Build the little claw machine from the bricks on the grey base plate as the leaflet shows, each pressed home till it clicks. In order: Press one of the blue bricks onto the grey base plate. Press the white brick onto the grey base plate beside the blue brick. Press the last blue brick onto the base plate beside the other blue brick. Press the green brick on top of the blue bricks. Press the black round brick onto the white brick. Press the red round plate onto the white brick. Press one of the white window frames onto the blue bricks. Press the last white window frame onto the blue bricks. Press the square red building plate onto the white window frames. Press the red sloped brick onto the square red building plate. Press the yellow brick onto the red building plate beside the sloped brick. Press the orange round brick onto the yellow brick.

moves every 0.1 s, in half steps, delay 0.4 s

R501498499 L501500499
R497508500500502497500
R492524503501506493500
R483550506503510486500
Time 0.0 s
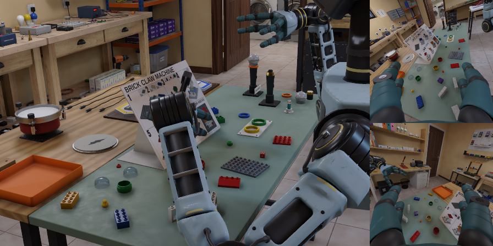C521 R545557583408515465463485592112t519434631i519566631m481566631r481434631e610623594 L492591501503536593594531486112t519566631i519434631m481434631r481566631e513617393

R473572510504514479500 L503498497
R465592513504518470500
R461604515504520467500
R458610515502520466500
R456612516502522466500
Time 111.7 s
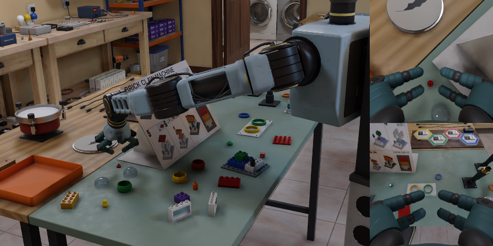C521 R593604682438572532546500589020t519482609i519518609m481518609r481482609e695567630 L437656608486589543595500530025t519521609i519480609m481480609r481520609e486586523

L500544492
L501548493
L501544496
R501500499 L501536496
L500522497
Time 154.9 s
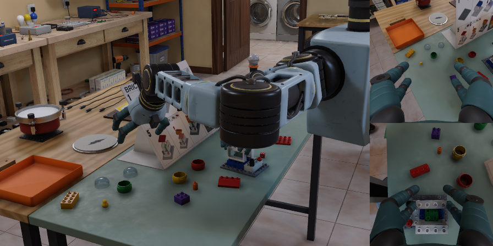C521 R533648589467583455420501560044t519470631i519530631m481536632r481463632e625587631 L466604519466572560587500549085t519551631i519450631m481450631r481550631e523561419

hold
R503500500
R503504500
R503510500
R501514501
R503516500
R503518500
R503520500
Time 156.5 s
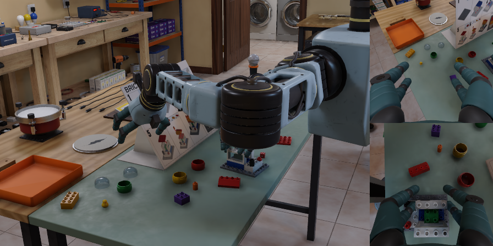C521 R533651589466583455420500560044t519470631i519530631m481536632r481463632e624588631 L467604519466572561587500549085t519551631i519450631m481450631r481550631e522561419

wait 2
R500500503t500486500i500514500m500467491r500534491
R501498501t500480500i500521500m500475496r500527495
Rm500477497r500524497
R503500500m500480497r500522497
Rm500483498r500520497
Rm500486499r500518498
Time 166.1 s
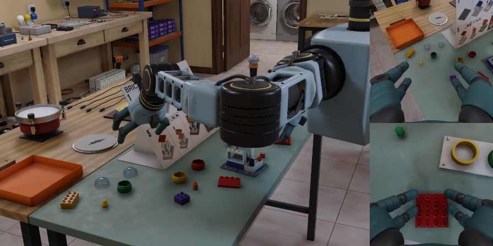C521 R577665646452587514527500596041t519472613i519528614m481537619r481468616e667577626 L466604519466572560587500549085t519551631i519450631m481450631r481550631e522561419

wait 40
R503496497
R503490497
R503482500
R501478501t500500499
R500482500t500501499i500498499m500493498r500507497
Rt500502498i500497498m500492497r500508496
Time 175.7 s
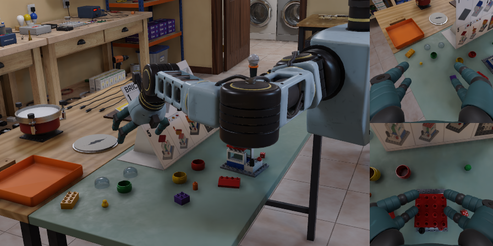C521 R534647599460587530560500580038t519473611i519527612m481530614r481468615e618594627 L466604519466572561587500549085t519551631i519450631m481450631r481550631e522561419

hold
R503500500
hold
hold
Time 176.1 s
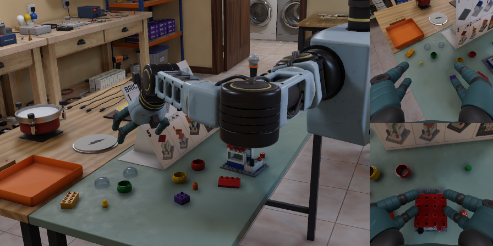C521 R534647600460587530559500581038t519473611i519527612m481530614r481468615e619594627 L466604519466572561587500549085t519551631i519450631m481450631r481550631e522561419

R501500499499500504500
R501498499499500507500
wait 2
R503500500
hold
Rr500518484
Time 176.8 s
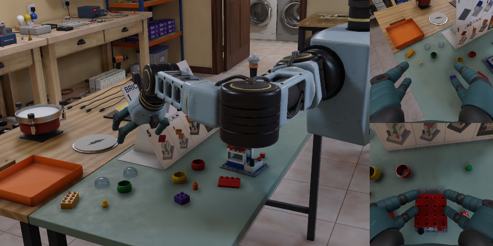C521 R534648600458586529559501581038t519473611i519527612m481530614r481468615e620594627 L466604519466572561587500549085t519551631i519450631m481450631r481550631e522561419

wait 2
R503502500
R503508500m500484485
R503514500
R503516500
R503518500
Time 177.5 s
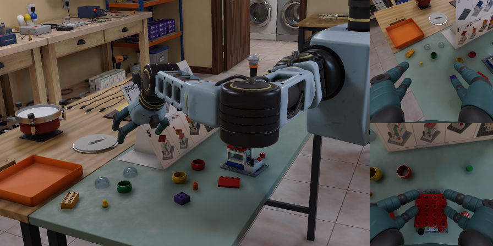C521 R534648600457586529559502581038t519473611i519527612m481530614r481468615e620594627 L466604519466572561587500549085t519551631i519450631m481450631r481550631e522561419

R503522500
R503526500
R503524500
R503524500
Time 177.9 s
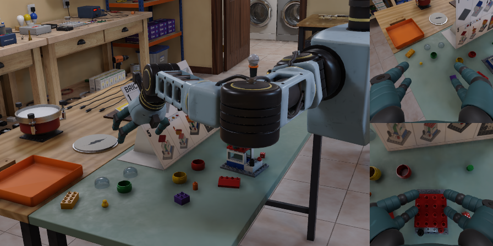C521 R534649600457585529559502581038t519473611i519527612m481530614r481468615e620595627 L466604519466572561587500549085t519551631i519450631m481450631r481550631e522561419

R503526500
hold
R503528500r500519484
hold
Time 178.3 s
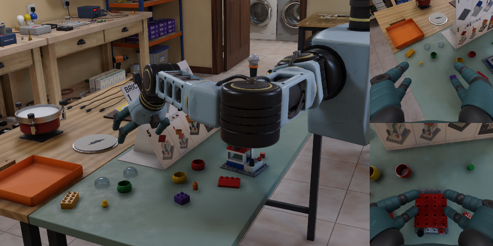C521 R534649599457586529559502581038t519473611i519527612m481530614r481468615e620595627 L467604519466572561587500549085t519551631i519450631m481450631r481550631e522561419

Rm500483485
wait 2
R501500501t500490509i500512510m500491501r500511499
R503498500t500490510m500493503r500510501
R503496500t500490508m500494504r500509502
Rm500495505r500508503
R501498501t500498501m500497505r500506502
Rm500499505r500505502
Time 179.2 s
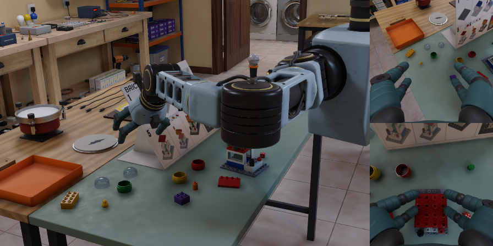C521 R534649599458586529559502581043t519471614i519529614m481530614r481468616e620595627 L467604519466572561587500549085t519551631i519450631m481450631r481550631e522561419

R500500503m500501504r500503501
R500500503m500502503r500501501
R500500503m500504502r500500501
R501498501m500505502r500498500
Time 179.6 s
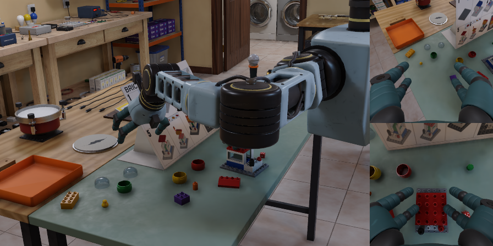C521 R535648599458586529559502581062t519461622i519539621m481530619r481468620e620595627 L466604519466572561587500549085t519551631i519450631m481450631r481550631e522561419

Rm500507502r500496500
R503498500m500508501r500494500
R503498500m500507500r500494500
Rm500503499
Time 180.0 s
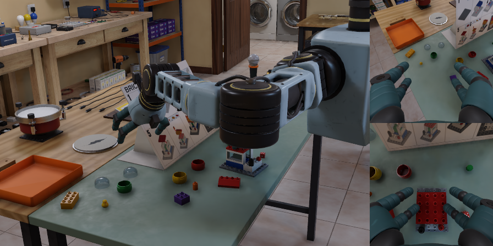C521 R534648599458586529559502581063t519461622i519539622m481531622r481469622e620594627 L466604519466572561587500549085t519551631i519450631m481450631r481550631e522561419

Rm500501499r500497500
hold
Rm500500499
hold
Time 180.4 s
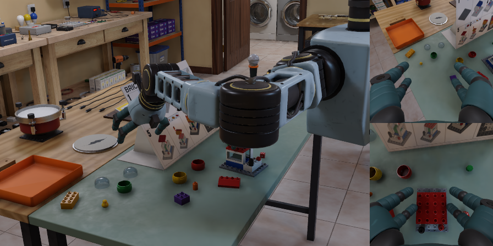C521 R534648599457586529559502581063t519461622i519539622m481538623r481464622e620594627 L466604519466572560587500549085t519551631i519450631m481450631r481550631e522561419

hold
R503488500
R503478500
R503472500
R501474501
R501480501
hold
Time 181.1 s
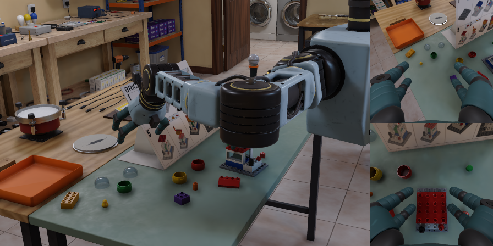C521 R534647599457586529559502581063t519461622i519539622m481539622r481461622e620594627 L466604519466572561587500549085t519551631i519450631m481450631r481550631e522561419

hold
hold
hold
Rt500499501i500501501m500501501r500498501
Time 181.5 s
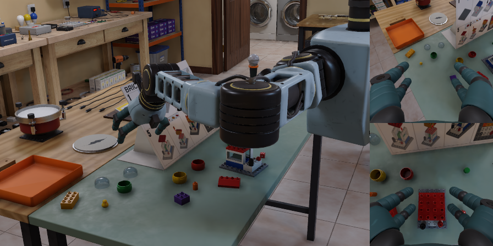C521 R534643599457586529559502581063t519461622i519539622m481539622r481461622e620593628 L466604519466572561587500549085t519551631i519450631m481450631r481550631e522561419

R503500500t500492505i500508505m500508505r500492505
Rt500483509i500517509m500517509r500482509
Rt500478508i500521509m500521508r500479508
Rt500482504i500518505m500518505r500482505
Ri500512501m500512501r500488501
Rr500494500
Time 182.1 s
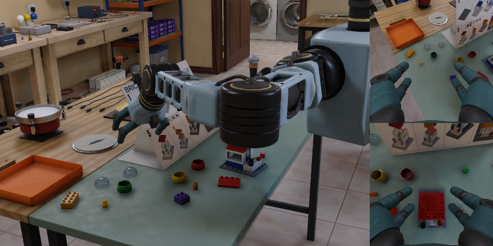C521 R534642599457586529559502581072t519456625i519544624m481544625r481456625e620592628 L466604519466572561587500549085t519551631i519450631m481450631r481550631e522561419

hold
hold
R503488500500492500500t500512500i500487500m500488500r500512500
R503474500500482500500
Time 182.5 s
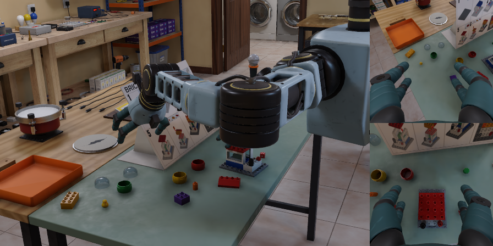C521 R534642599457586529559502581112t519434631i519565631m481565631r481435631e620592628 L466604519466572561587500549085t519551631i519450631m481450631r481550631e522561419

R501458499501472501500t500511500i500488500m500488500r500511500
R501450496501464501500t500509500i500490500m500490500r500510500
R503446491501458501500t500504500i500495500m500496500r500504500
R500444486500454500500t500504500i500495500m500496500r500503500
R498448479499452501500t500499500i500500499m500501500r500499500
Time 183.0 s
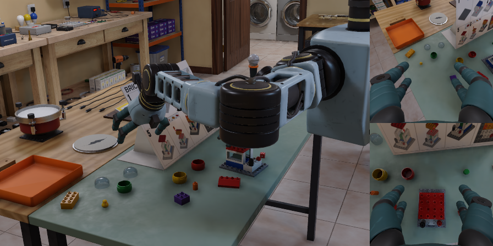C521 R534641599456586528556502583098t519443632i519557631m481558632r481442632e621591629 L466604519466572561587500549085t519551631i519450631m481450631r481550631e522561419

R497452472500452503500t500504500i500493500m500493500r500506500
R496464466500452503500t500501500i500499500m500498500r500503500
R496472466500452503500t500505500i500491501m500492501r500507501
R495482465500452500500t500500499i500502500m500501500r500500499
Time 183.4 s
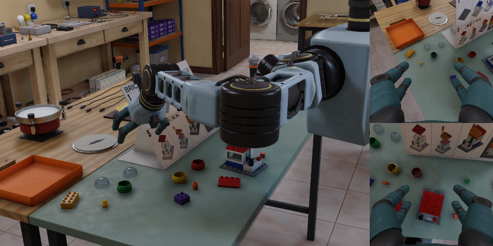C521 R534632598451585518535501593083t519451631i519549631m481550631r481449632e624586631 L466604519466572561587500549085t519551631i519450631m481450631r481550631e522561419

R495488465500452500500t500499500
R494492461499452501500t500498500r500498499
R492498456500450503500
R490504449500450503500
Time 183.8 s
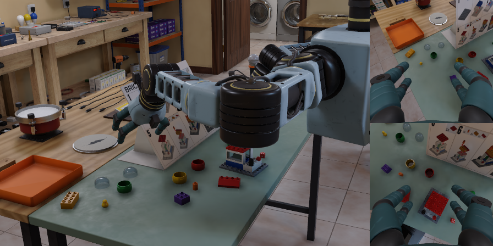C521 R533626592447585503508501600076t519453631i519545631m481546632r481453632e626582633 L466604519466572561587500549085t519551631i519450631m481450631r481550631e522561419

R490510444500452503500
R492514442499452501500
R492516445499452501500
R492518451499452501500
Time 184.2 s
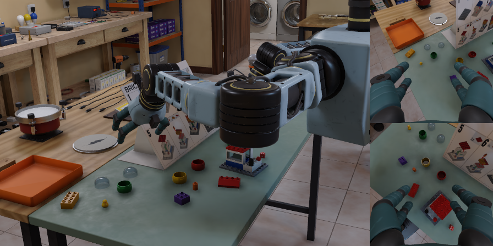C521 R531624586448585488480501598079t519452631i519547631m481547631r481453631e625582633 L466604519466572560587500549085t519551631i519450631m481450631r481550631e522561419

R492520456499452501500
R494524461499452501500
R495526465499452501500
R494536463500452503500
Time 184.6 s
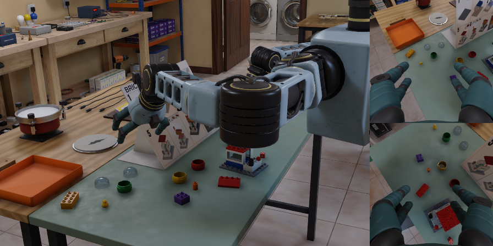C521 R529626576453584474453501588079t519452631i519547631m481548631r481453631e620583631 L466604519466572560587500549085t519551631i519450631m481450631r481550631e522561419

R494546463500452503500
R495556465499452501500
R495560470499452501500
R497562477499454501500
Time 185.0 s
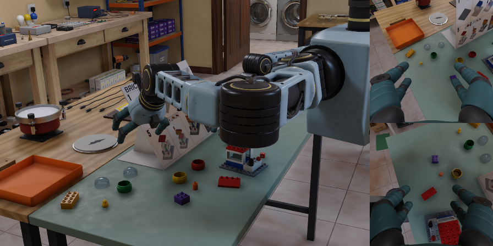C521 R528630568462584461430501571079t519452631i519548631m481548631r481453631e615585629 L466604519466572560587500549085t519551631i519450631m481450631r481550631e522561419

R497558486499456501500
R500550492499464501500
R501540496499472501500
R503526500500482503500
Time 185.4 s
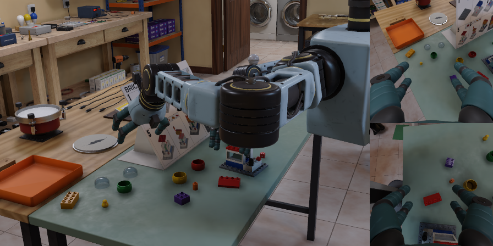C521 R527639562474583451413501549079t519452631i519548631m481548631r481453631e609589625 L466604519466572560587500549085t519551631i519450631m481450631r481550631e522561419

R503516500
hold
R503502500
hold
